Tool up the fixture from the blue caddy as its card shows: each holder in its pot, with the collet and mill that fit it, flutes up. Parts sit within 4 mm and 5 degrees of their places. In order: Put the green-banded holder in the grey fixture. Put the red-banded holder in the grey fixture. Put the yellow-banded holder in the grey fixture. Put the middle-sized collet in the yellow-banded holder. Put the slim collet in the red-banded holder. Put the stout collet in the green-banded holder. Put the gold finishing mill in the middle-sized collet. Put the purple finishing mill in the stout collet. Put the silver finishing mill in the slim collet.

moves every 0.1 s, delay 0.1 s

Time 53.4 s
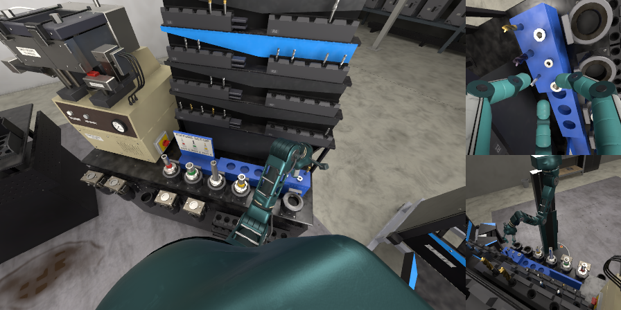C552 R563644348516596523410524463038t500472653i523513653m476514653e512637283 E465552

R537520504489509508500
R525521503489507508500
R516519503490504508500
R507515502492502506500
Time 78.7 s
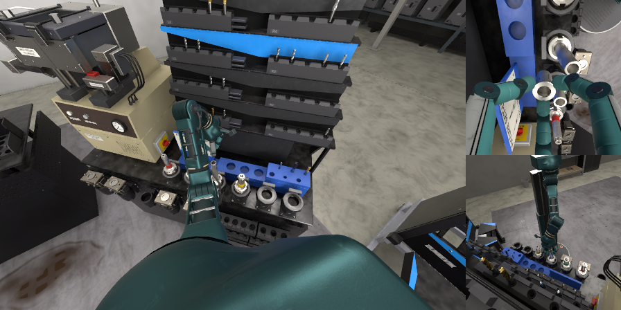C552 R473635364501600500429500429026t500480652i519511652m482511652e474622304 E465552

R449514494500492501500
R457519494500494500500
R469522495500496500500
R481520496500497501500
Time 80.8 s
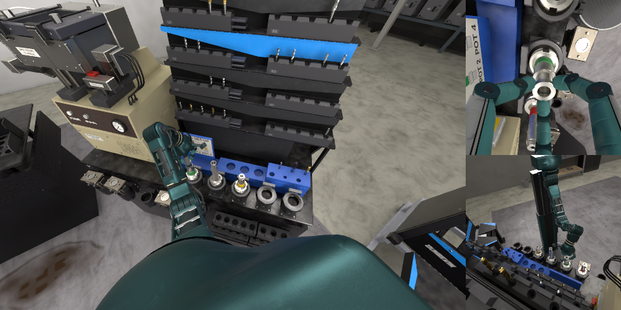C552 R446655362500600500440500420026t500480652i519511652m482511652e463627295 E465552

R500510500
R500505500501499500500
hold
hold
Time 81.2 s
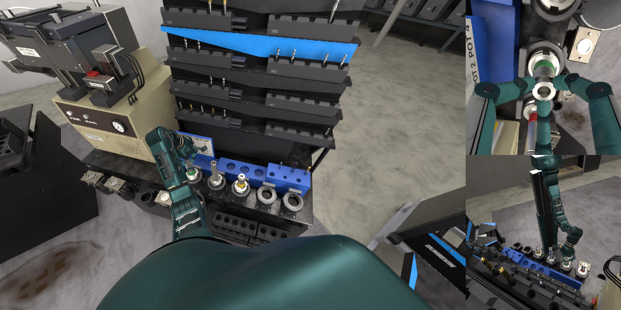C552 R446659362500600500441500419026t500480652i519511652m482511652e464628294 E465552

R500502500t500507497i491495496m509495496
Rt500502499i497498499m503498499
Rt500499500i501500500m499500500
Rt500499500i501501500
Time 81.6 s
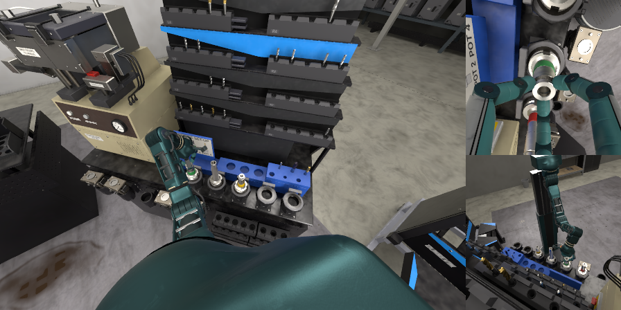C552 R446659362500600500441501419027t500479652i520511652m481511652e464628294 E465552

Rt500498500i502501500m499501500
Rt500498500i502501500m498501500
Rt500494500i504503500m495503500
hold
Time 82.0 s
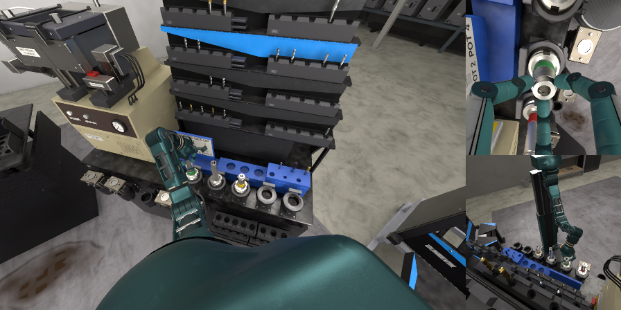C552 R447659361500600500441500419032t500476652i522513652m479512653e464628294 E465552

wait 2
Rt500499500
hold
R500499500
R500495500
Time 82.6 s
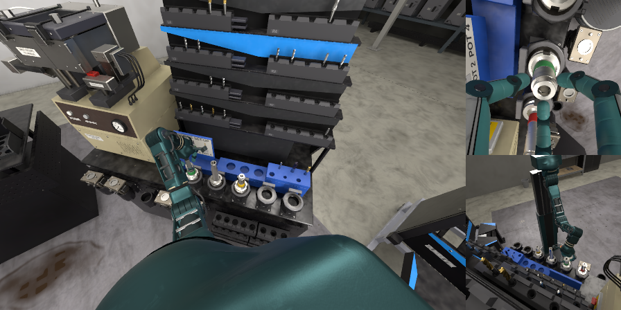C552 R447659361500600500441501419041t500471652i525515652m475514653e464628293 E465552

R500489500
R503480500500501500500
R509471501501502500500t500502500i498499500m503498500
R522465502504503502500t500504500i496498500m505497500
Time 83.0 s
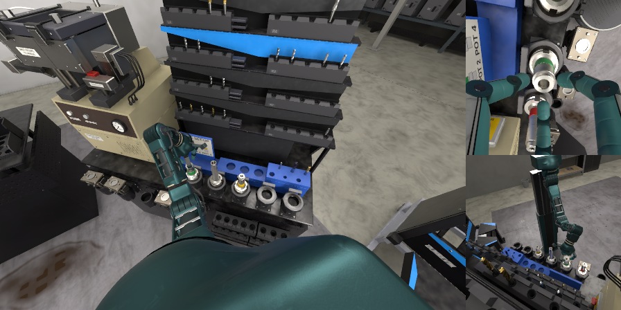C552 R447653361500600501440501420041t500471652i525515652m475514653e464627295 E465552

R535465502508504503500t500504500
R547469502512505503500t500504500i496498500m505497500
R552475501515506502500t500504500i496498500
R555483500516506501500t500502500i499499500m501500499
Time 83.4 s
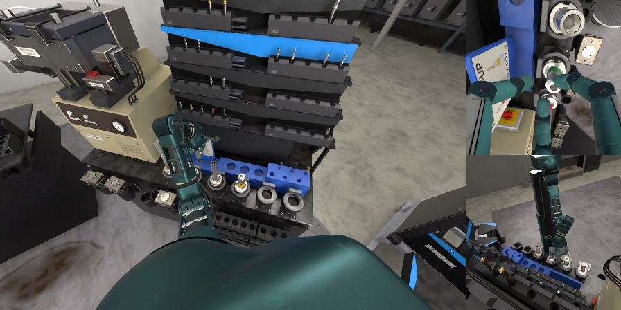C552 R462639363497599514435509424031t500476652i521512652m481511653e469628296 E465552

R556489499516507500500t500503499i496498499m505497498
R556496498516508500500t500501500i499499500m501500500
R556502498516509499500t500502499i497498499m503498499
R556506497516509497500t500505498i493496497m506496497
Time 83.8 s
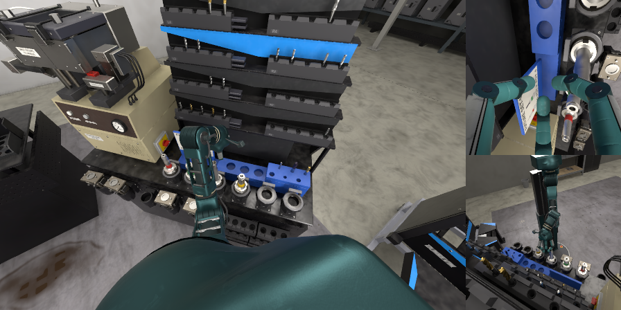C552 R486634363498593537428525435025t500479652i518511652m483510652e480635290 E465552

R557507496516510496500t500500501i500500501m499501501
R557507496516511496500t500501500i499499500m501499500
R557506496516511495500t500498502i503502502m495503502
R556505496511510495500
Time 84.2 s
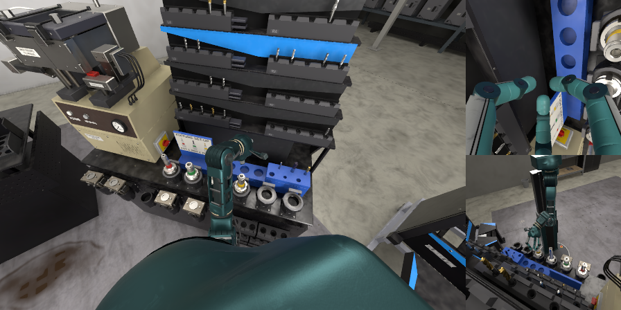C552 R510636362509582556421541454020t500480652i516509652m485509651e490643277 E465552

R556504497506511496500
R557505499499511498500
R557507499494511499500
R557509499490510502500
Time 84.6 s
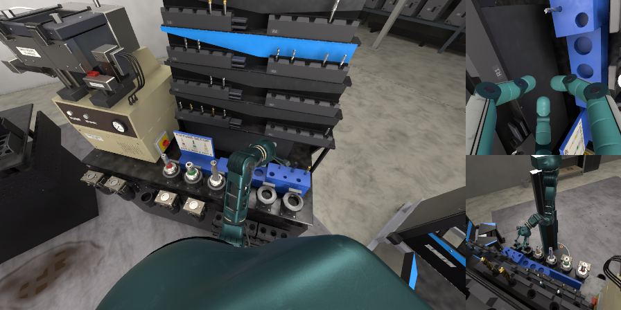C552 R534638361522578558418547468025t500479653i517510652m482510652e496645272 E465552

R556511499487510504500
R557513498486509505500
R556516498486509506500
R555517498486508506500
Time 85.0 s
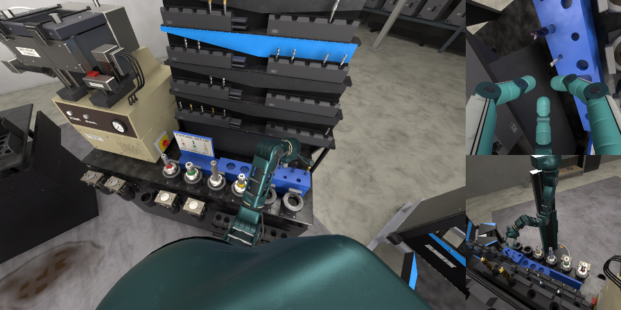C552 R557643359523589540411536472025t500479653i517510652m482511652e506639282 E465552

R554518499486507507500
R550518499487506508500
R544517499487505508500
R535514500487504508500
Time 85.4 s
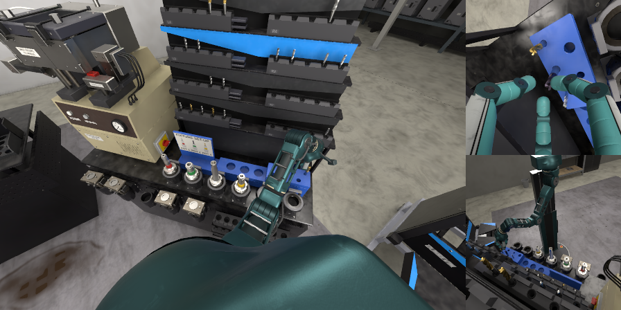C552 R579650358515597520405520475025t500479653i517510652m482511652e520629291 E465552

R526511501488502508500
R516508501491501507500
R509506500494501505500
hold
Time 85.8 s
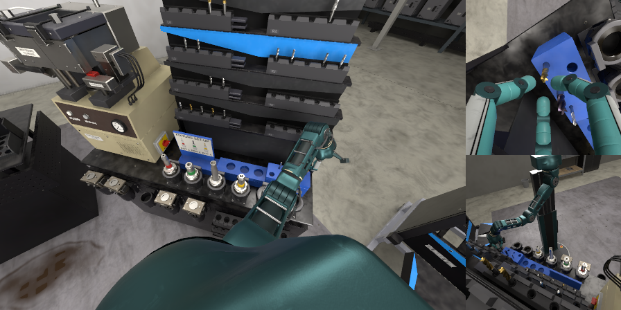C552 R588655358504600504403505476025t500479653i517510652m482511652e531615299 E465552

hold
R499501500500500500500
hold
R500501500
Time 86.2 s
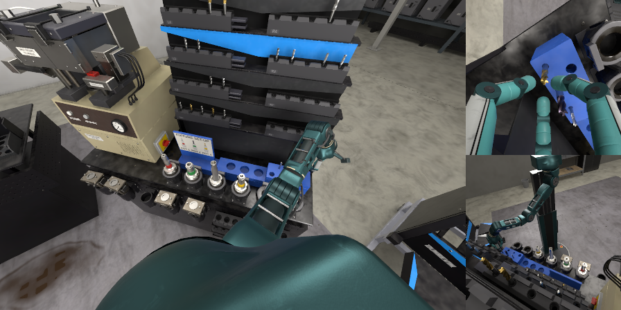C552 R589655358503600502403503476025t500479653i517510652m482511652e532613300 E465552

hold
R500506499
R499511499
R499521499
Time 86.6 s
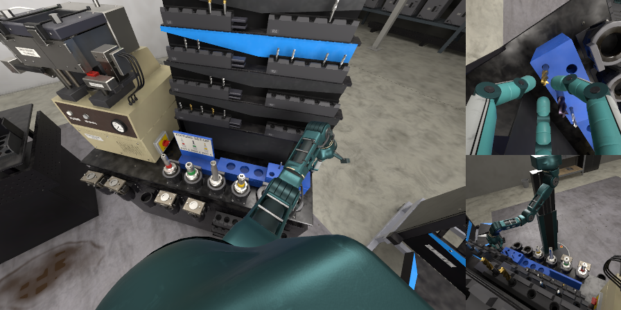C552 R589656358503600502403503476025t500479653i517510652m482511652e532613300 E465552

R499527500t500502500i499499500m502499500
R499528500t500504498i496498498m504498498
R500524500t500503500i498499500m501499500
R500517500t500505500i496498500m503498500
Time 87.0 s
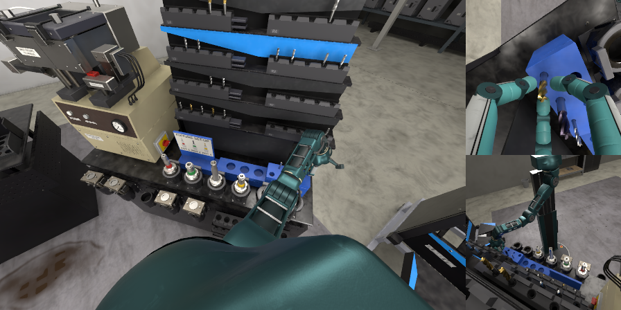C552 R589666358503600502403503476020t500482652i516509652m484509651e531615299 E465552

R500511500m502499501
R500506500t500505500i497498500m503498500
Rt500505500i496498500m504498500
Rt500505500i496498500m504498500
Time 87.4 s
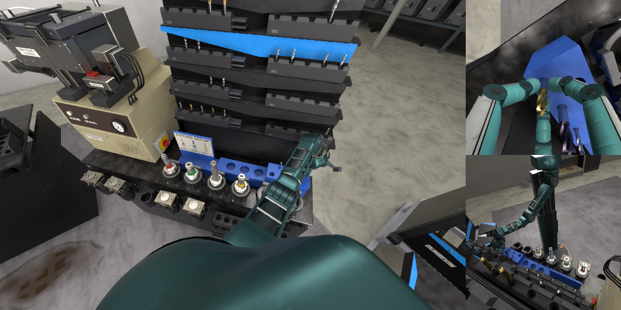C552 R589670358503600502403503476013t500487652i513507652m486508652e531616299 E465552

Rt500505500i496498500m504498500
Rt500502499i497498499m503499499
Rt500507496i491495495m509495495
R500500500t500511493i485492490m515492490
R500495500t500513492i484491489m516491489
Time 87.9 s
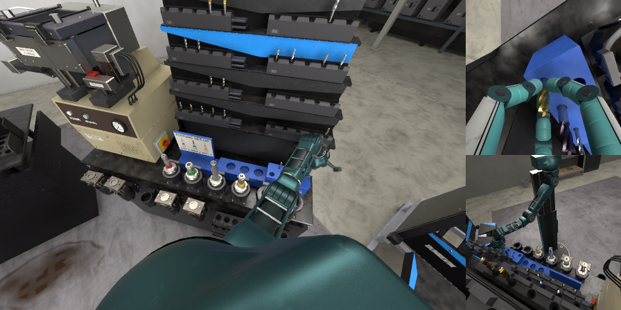C552 R589670358503600502403503476008t500489653i511506653m488507653e531616299 E465552

R500489500t500512493m515491490
R499480500
R497472499500499500500t500511494i485492491
R488465496500495500500
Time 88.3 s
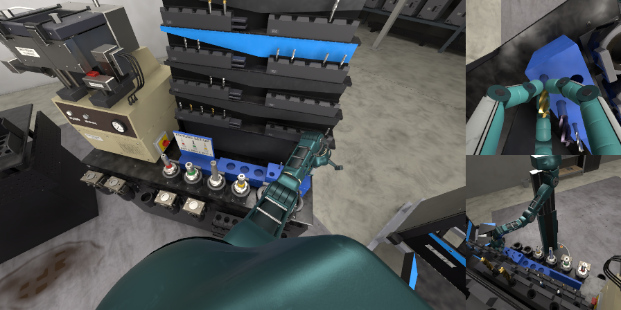C552 R588664357503600502403503476006t500491652i510506652m489507652e531615299 E465552

R476464492500492500500
R463467489500489500500
R453472488499487500500
R446479489499485500500
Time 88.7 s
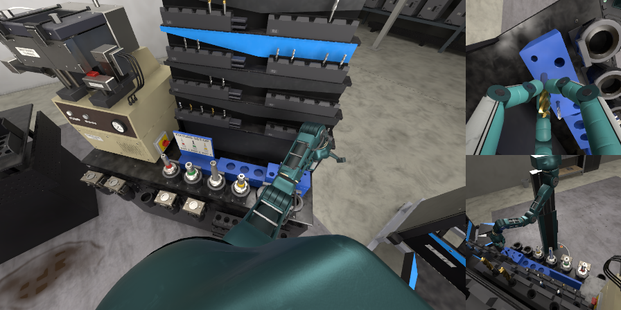C552 R580651355503600503406504467006t500491652i510506652m489507652e527620297 E465552

R443485490499484501500
R442490491499482501500
R442493491499481501500
R442495491499481501500
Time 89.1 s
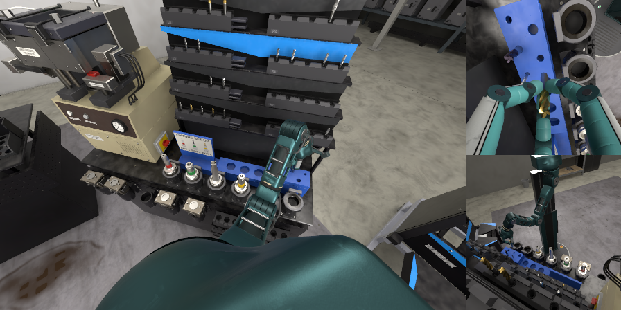C552 R554643350503600504418505444006t500491652i510506652m489506652e514630293 E465552

R441495491499481501500
R441495492499480501500
R442496492499481501500
R446498493500483501500
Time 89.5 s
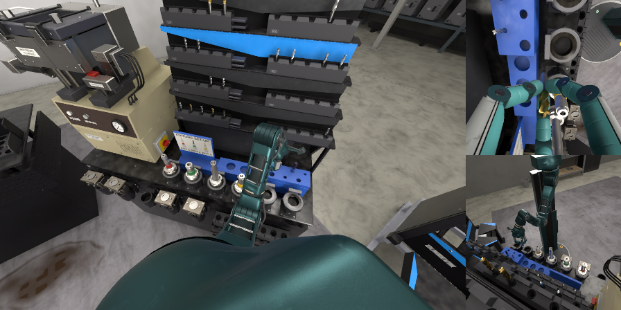C552 R533641347502600504433504426006t500491652i510506652m489506652e507634291 E465552

R451499493500485501500
R461500494499488501500
R471500496499491500500
R481501498500495500500
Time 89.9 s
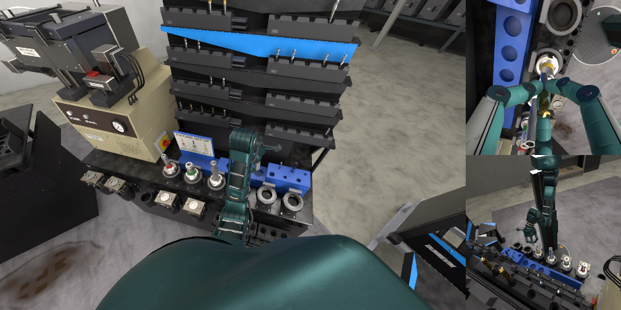C552 R513640345501600504451504413006t500491652i510506652m489506652e498637289 E465552

R489502499500497501500
R495502499
hold
hold
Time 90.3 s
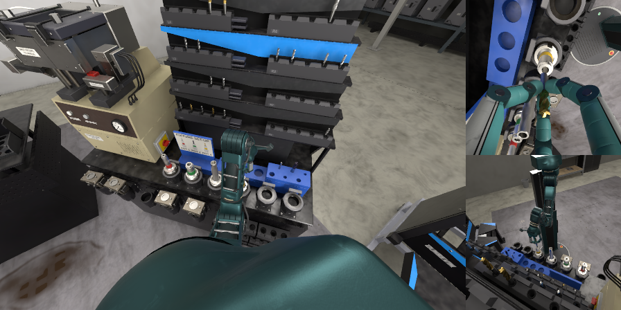C552 R508640344501600504456504410006t500491652i510506652m489506652e496637288 E465552

hold
R501502500
R501505500
R502507499
R501508499
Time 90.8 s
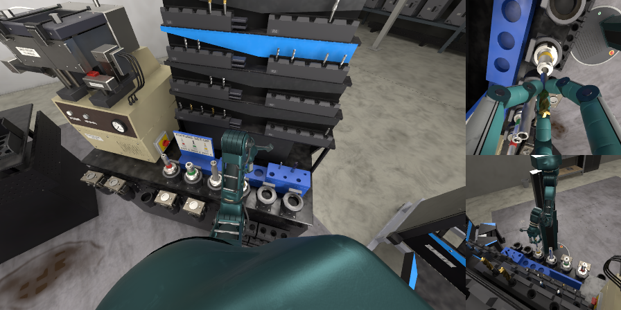C552 R508641344500600504456503410006t500491652i510506652m489506652e496638287 E465552

R501508499
R500507500
R500506500
R500506500
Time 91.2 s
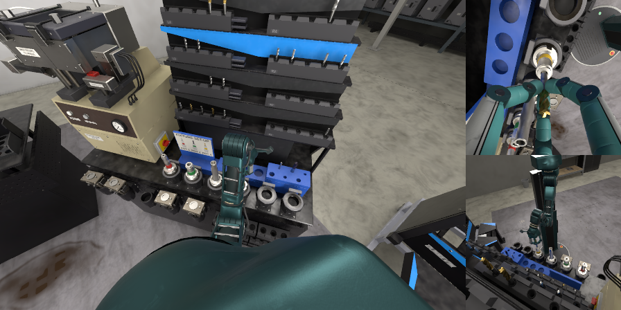C552 R508644344500600504456503410006t500491652i510506652m489506652e496639285 E465552

R500506500
R500506500
hold
hold
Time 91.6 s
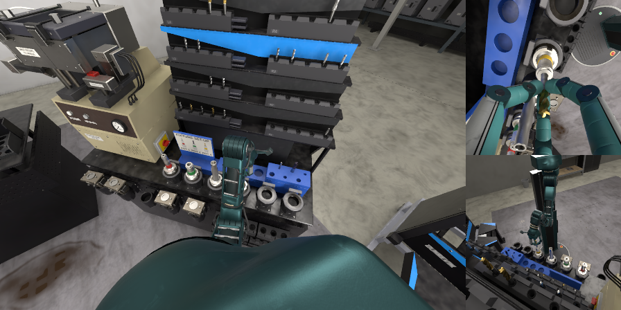C552 R508646344500600504456503410006t500491652i510506652m489506652e496640284 E465552

hold
R500505500
R500511499
R500515499
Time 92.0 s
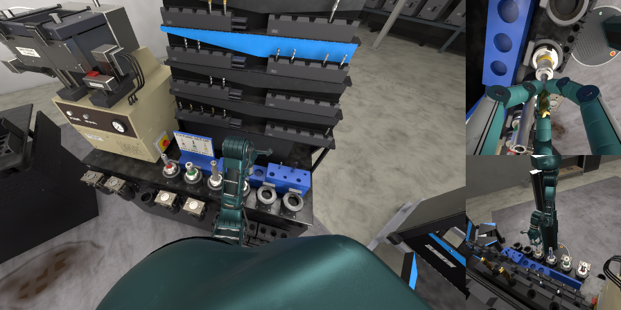C552 R508647344500600504456503410006t500491652i510506652m489506652e495640283 E465552

R500515500
R500512500
R500510500t500508496i488494493m512494493
Rt500503499i496498498m504498498
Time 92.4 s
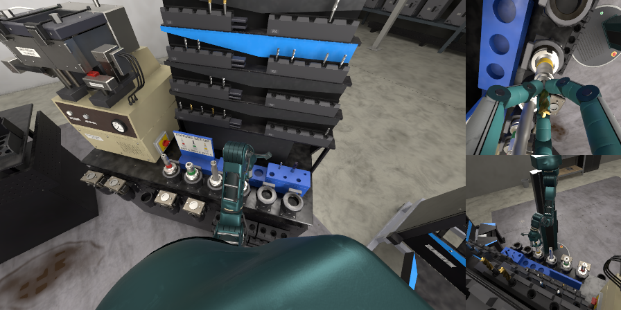C552 R508652344500600504456503410006t500491652i510506652m489506652e495642279 E465552

Rt500499500i501500500m499500500
Rt500499500i501501500
Rt500498500i501501500m499501500
Rt500498500i502501500m498501500
Rt500493500i505503500m495503500
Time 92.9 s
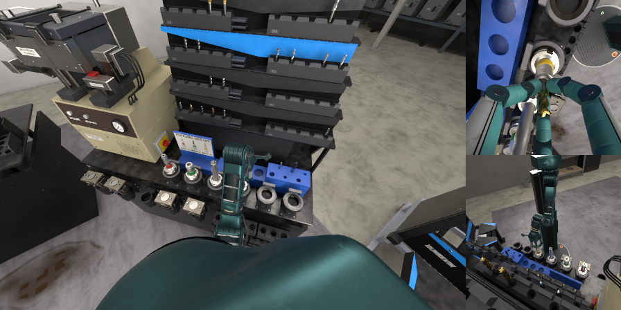C552 R508653344500600504456503410010t500488652i512507652m487507652e495642279 E465552

Rt500493500m495503500
Rm497502500
Rm499500500
hold
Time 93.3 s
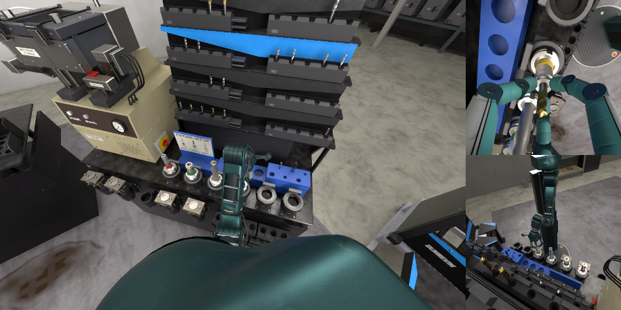C552 R508653344500600504456503410022t500481652i516509652m483510652e495642279 E465552

hold
R500495500
R500489500
R500478500
R500471500
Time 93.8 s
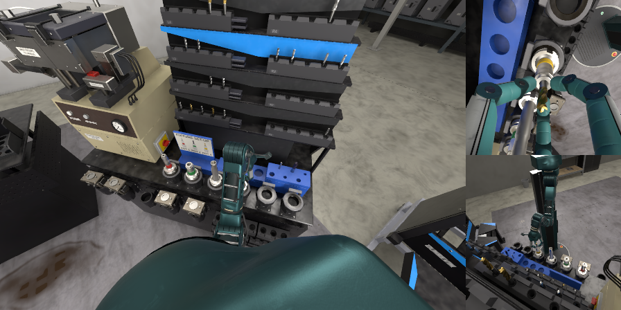C552 R508651344500600504456504410023t500481652i517510652m483510652e495642280 E465552

R502471501500501500500
R507477503500503500500t500497500i503502500m498501500
R519484507502506499500
R532488512506510499500t500497500
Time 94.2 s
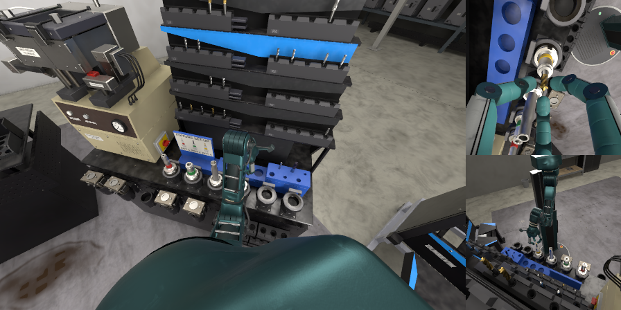C552 R510639345501600505453504412025t500479652i518510652m482510652e498636290 E465552

R544490516508513498500
R551491518510515497500
R554494519511517497500
R554498519510517497500
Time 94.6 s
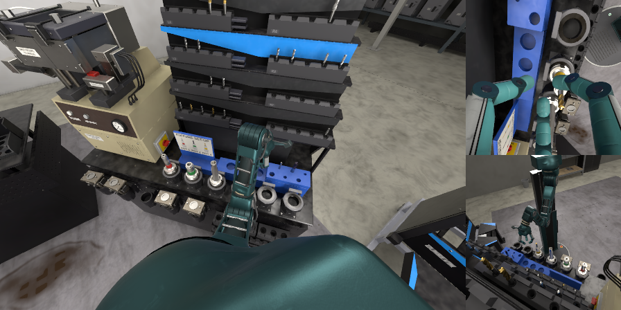C552 R526635351505599514440514421028t500477652i520511652m481511652e503634292 E465552

R555503517508517498500
R555509514505516498500
R556517510501515501500
R554523508496514503500
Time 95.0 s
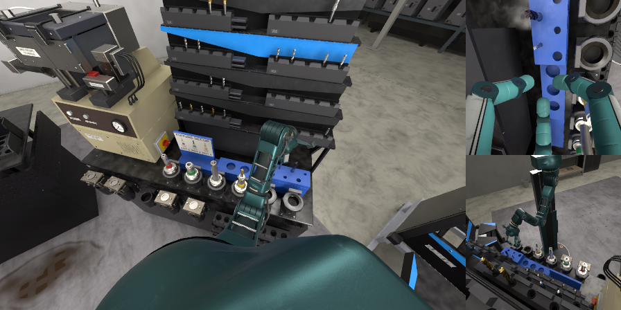C552 R549635358511597522424523440029t500477652i520511652m481511652e512631292 E465552

R547527508493512505500
R538529508491510506500
R527528507491508506500
R517524506491505506500
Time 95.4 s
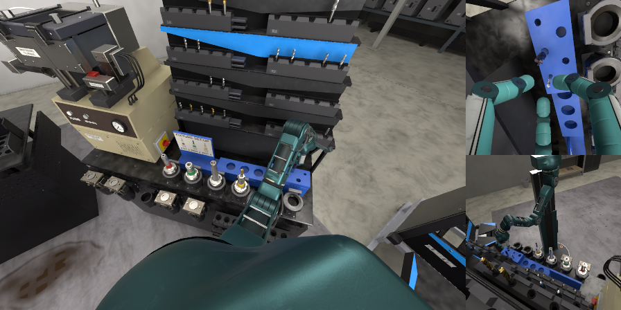C552 R568645361507599512413512452029t500477652i520511652m481511652e521624296 E465552

R508517503493503504500
R503511501495502503500
R500506500
hold
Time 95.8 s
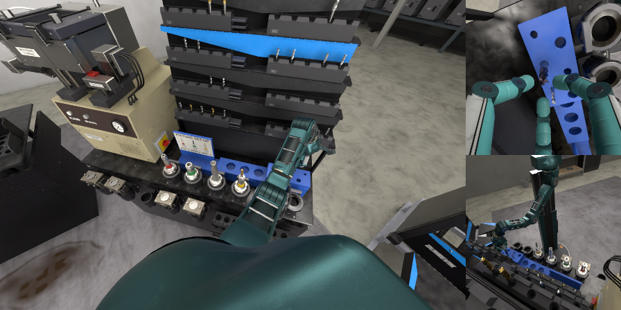C552 R573652362500600501410501457029t500477652i520511652m481511652e525618300 E465552

hold
R500506500
R500513500
R500524500
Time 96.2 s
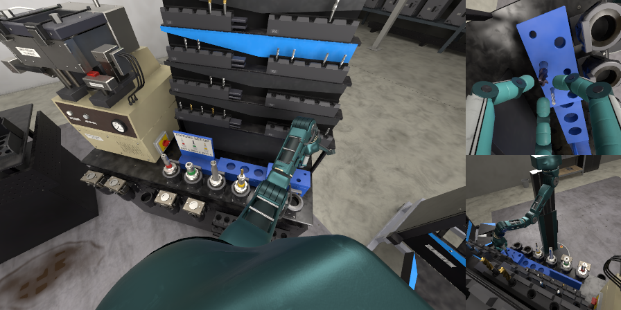C552 R573653362500600500410500457029t500477652i520511652m481511652e525618301 E465552

R501531500t500502500i498499500m501499500
R500533500t500503499i496498499m503498499
R500528500500500500500t500502500i499499500m501499500
R500519500t500504500i497498500m503498500
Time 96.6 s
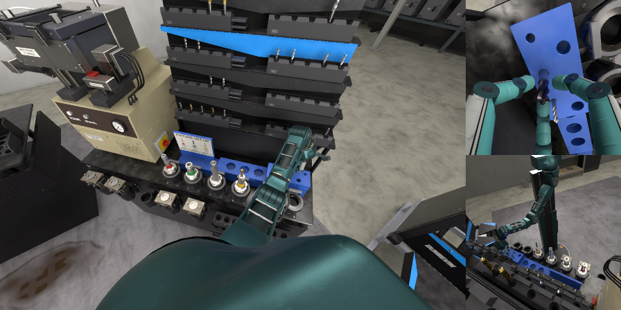C552 R574664362500600500410500457026t500479652i518511652m482511652e524620299 E465552

R500512500i497498501m503499501
R500506500t500504500
Rt500504500i496498500m504498500
Rt500504500i495497500m504498500
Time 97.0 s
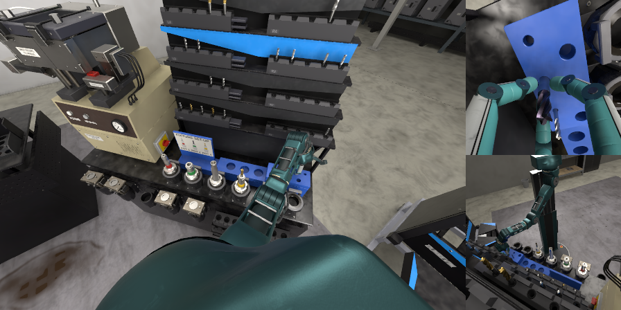C552 R574670362500600500410500457019t500483652i515509653m485509652e524621298 E465552

Rt500504500i495497500m504497500
Rt500504500i499500500m500500499
Rt500502499i496498498m504498498
R500501500t500506496i489494493m510494494
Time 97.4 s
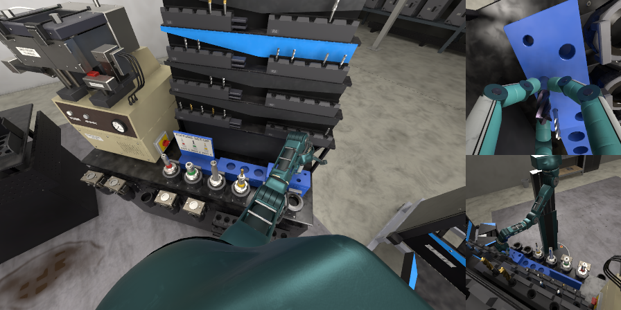C552 R574670362500600500410500457013t500487653i513508654m486508653e524621298 E465552

R500497500t500511494i483490490m516491491
R499490500t500512494i482490489m517490490
R500480500
R498473500500499500500
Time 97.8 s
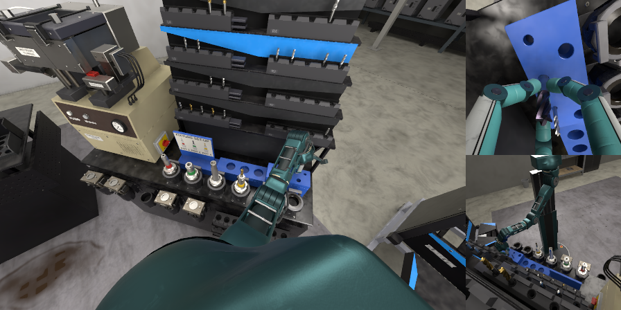C552 R573667362500600500410500457010t500487652i512507652m488507652e524621298 E465552

R490466499500498500500
R480462498500497500500
R467464497500496500500
R457468496500495500500
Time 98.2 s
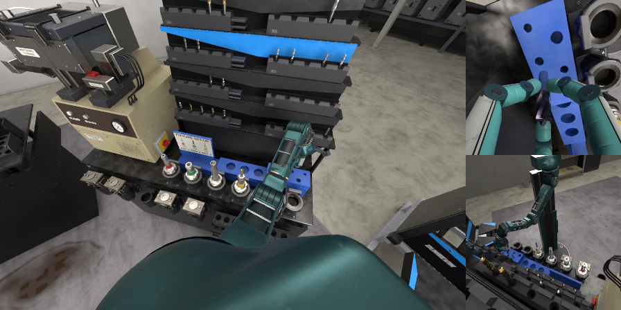C552 R568653361500600500411500454010t500487652i512507652m488507652e523620299 E465552

R450474495499494500500
R448478496499493500500
R446482497499492501500
R446485499499492501500
